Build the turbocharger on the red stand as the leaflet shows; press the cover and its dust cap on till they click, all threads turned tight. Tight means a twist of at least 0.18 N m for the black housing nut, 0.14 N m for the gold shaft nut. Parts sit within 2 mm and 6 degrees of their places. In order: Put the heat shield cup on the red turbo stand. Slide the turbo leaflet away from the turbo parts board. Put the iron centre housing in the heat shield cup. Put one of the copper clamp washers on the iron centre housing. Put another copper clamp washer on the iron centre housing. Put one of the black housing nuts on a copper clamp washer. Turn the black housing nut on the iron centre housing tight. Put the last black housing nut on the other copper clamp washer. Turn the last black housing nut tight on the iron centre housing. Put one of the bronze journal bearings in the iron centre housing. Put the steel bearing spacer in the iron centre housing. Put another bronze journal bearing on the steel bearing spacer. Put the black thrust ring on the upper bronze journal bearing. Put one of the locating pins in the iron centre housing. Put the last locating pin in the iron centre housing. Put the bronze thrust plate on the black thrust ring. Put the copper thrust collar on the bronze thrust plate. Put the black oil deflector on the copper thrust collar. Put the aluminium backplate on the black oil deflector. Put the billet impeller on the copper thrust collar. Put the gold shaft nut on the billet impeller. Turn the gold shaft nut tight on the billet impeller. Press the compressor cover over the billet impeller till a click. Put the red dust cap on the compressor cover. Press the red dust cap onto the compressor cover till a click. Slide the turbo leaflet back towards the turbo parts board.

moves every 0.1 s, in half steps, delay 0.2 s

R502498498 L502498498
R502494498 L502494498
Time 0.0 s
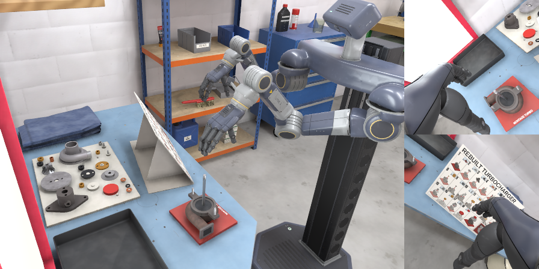C530 R519644581500600500412500452096t515488623i521606624m504606625r487607622l472604602e573650636 L517638472500600500588500548096t515512623i521394624m504394625r487393622l472396602e584641515

R504484499e500486500 L504484499e500486500
R504470499e502472498 L504470501e502470500
R504456501e500460498 L504458501e500458500
R504448501e496452501 L504448499e498452500
R502450498e496452501 L502450498e496452499
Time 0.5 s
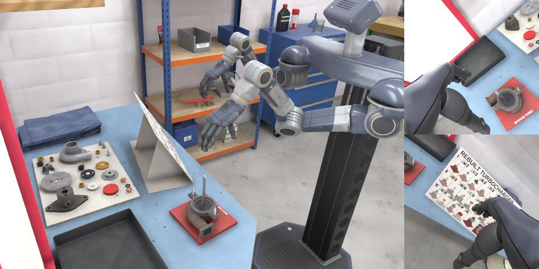C530 R519638581500600500412500453096t515488623i521606624m504606625r487607622l472604602e573644636 L517632472500600500588500548096t515512623i521394624m504394625r487393622l472396602e584635515

R502454498e496456501 L502454498e498456498
R502458498e498460500 L502458498e498460498
R502460498e500462500 L504460499e500462500
R502462498e500464498 L504462499e502462500
R504458499e500460498 L504460499e500460500
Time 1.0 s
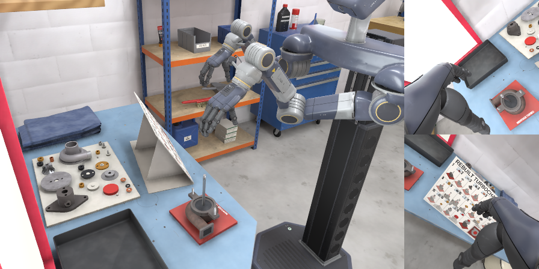C530 R519625581500600500412500452096t515488623i521606624m504606625r487607622l472604602e572631636 L517619472500600500588500548096t515512623i521394624m504394625r487393622l472396602e583623515

R504454499e500458500 L502456500e500458500
R504458501e500460500 L502458500e500458500
R502468500e504468499 L504468499e502466500
R502480498e507480497 L504482499e504478501
hold
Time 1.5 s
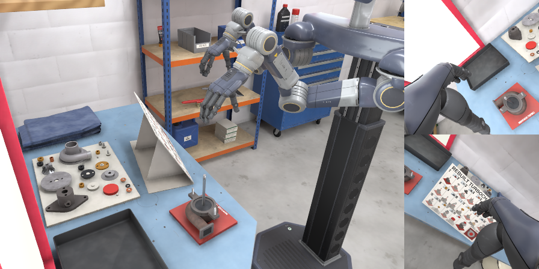C530 R519615581500600500412500453096t515488623i521606624m504606625r487607622l472604602e572620636 L517609472500600500588500548096t515512623i521394624m504394625r487393622l472396602e583612515

hold
hold
hold
hold
hold
L505500497
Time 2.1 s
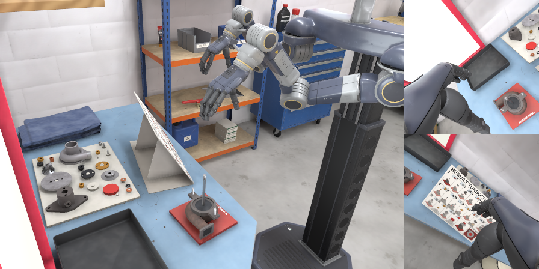C530 R519614581500600500412500452096t515488623i521606624m504606625r487607622l472604602e573619636 L517608472500600500588500548096t515512623i521394624m504394625r487393622l472396602e584611515

L505504495498500500500
L508510491494500497500
L510514488492500497500e502522488
L513520484491500496500e503530482
L515524482489500496500e507534483
L518528479487500494500e509538481
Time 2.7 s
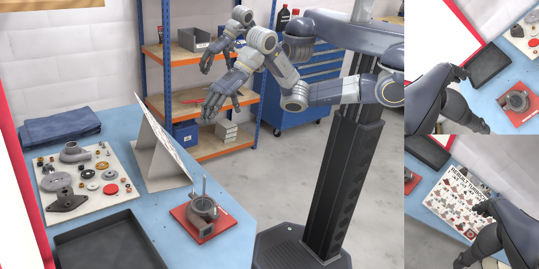C530 R519614581500600500412500452096t515488623i521606624m504606625r487607622l472604602e573619636 L518611470502600495588500548096t515512623i521394624m504394625r487393622l472396602e584616513

L520532477485500491500e510542477
L524538478483502491500e514546476
L527542476481504491500e519552473
L531544475480504488500e524554468
L535548476478504486500e528554466
